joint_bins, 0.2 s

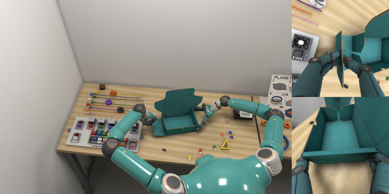R joints 76 62 -73 84 -42 46 -164, 540 -112 42, 6 80 -60, 99 -10 -3, 126, tips 0 -81 142, 12 81 142, -12 76 145. L joints 97 67 -84 93 -77 57 -54, 565 178 94, 21 -33 -92, -16 -94 30, 0, tips 0 8 145, 12 -9 146, -12 -8 146. Torso joints 461. Base. Camera -320 407 1406, 63 -15 -76, -26 -96 -3

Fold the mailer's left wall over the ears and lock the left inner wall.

129 129 128 129 128 128 128 255 128 128 128 128 128 128 128 128 128 153 113 113 135 106 144 167 1 128 128 128 128 128 128 128 128 128 127 128 128 128
